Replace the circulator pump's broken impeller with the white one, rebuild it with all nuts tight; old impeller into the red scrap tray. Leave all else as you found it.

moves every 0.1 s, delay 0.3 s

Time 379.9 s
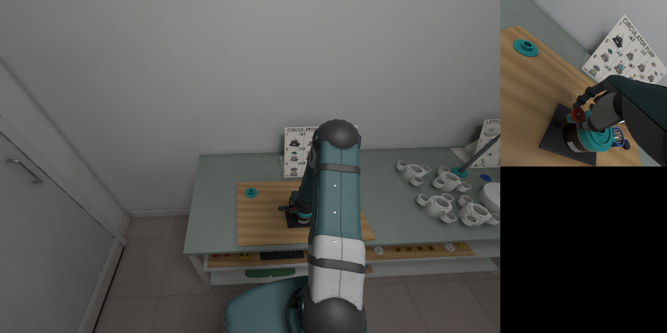C547 R552717387500600500515500599005t504533625i527560626m507545569e549578343

Ri494490496
Rt510511496
Rt505500500i497500500
Rt503497500i499502500
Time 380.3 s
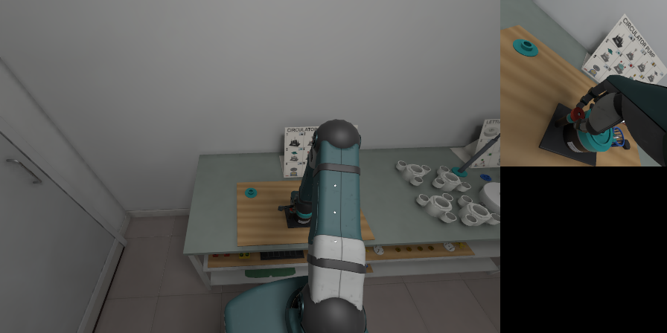C547 R552717387500600500515500599010t510530625i520563626m507545569e549578343

Rt501496500i499505500
Rt499497500i502503500
Rt493499500i507501500
Rt487503500i512497500
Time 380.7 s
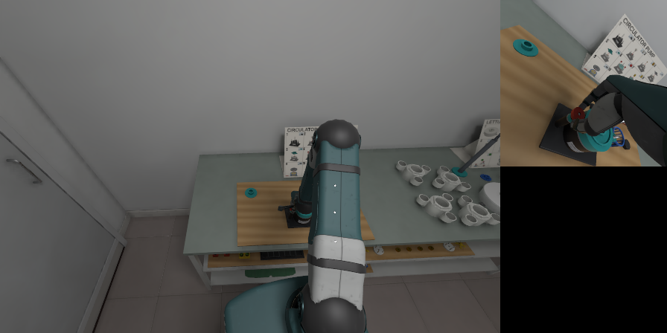C547 R552717387500600500515500599014t515527625i515566626m507545569e549578343

Rt486507500i514494500
Rt490508499i509493499
Rt499509499i502491499
Rt506511499i495489498
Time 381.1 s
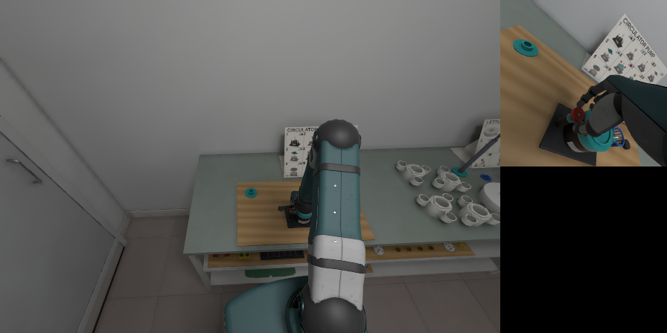C547 R552717387500600500515500599015t506526625i524566626m507545569e549578343

Rt509512499i493488497
Rt510507500i494491498
Rt510507499i495492497
Rt511507499i495492497
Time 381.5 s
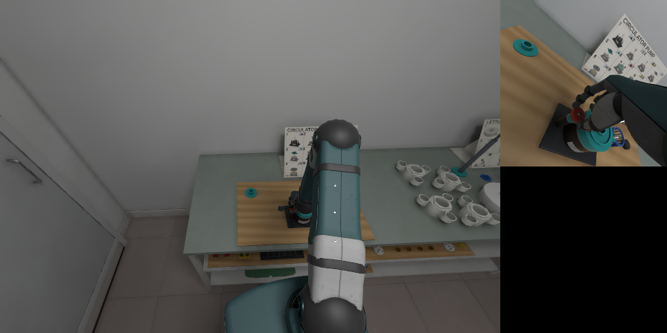C547 R552717387500600500515500599002t502535624i529559625m507545569e549578343

Rt511507498i494492496
Rt512508497i494491496
Rt512509497i494491496
Rt512510497i495490496
